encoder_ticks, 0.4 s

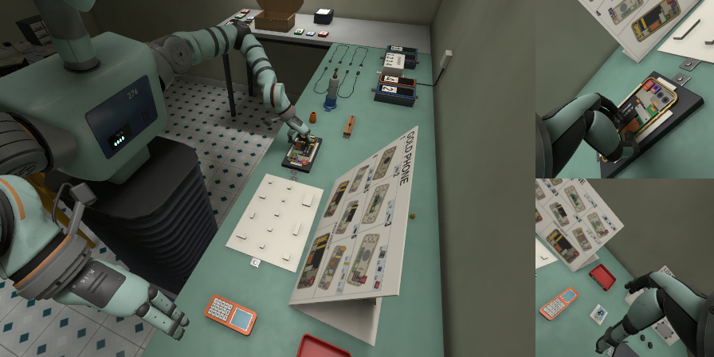R joints 144 108 -124 130 -119 73 -149, 437 -324 268, 0 0 -100, 100 0 0, 81, tips 13 -10 103, 18 89 104, 3 90 105. L joints 30 86 -45 123 53 -59 84, 449 347 20, 0 0 -100, -100 -5 0, 9, tips 14 -24 91, 15 -54 92, 5 -36 62. Torso joints 217. Base. Camera 627 -355 629, -27 62 -74, 93 38 -2
3685,3276,642,3532,697,2879,355,81,13,-10,103,18,89,104,3,90,105,2391,3028,1536,3449,2647,1374,3005,9,14,-24,91,15,-54,92,5,-36,62,217,0,0,2048

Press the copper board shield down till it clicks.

3685,3277,642,3532,697,2879,355,81,13,-10,103,18,89,104,3,90,105,2390,3028,1536,3449,2647,1374,3005,1,15,-27,91,15,-46,92,5,-37,61,217,0,0,2048
